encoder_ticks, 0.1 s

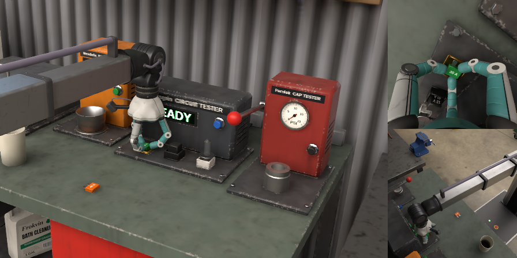R joints 5 185 228 0 -90 -4, 898 -74 918, 0 0 -100, 100 -1 0, 23, tips 0 -19 132, 19 9 133, -15 8 132. Torso joints 684. Camera -160 -728 1504, 83 40 -39, 45 -89 5
2105,185,228,2050,1022,1998,23,0,-19,132,19,9,133,-15,8,132,684

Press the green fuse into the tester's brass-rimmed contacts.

2105,185,228,2051,1021,1998,24,0,-20,131,20,10,133,-16,9,132,683
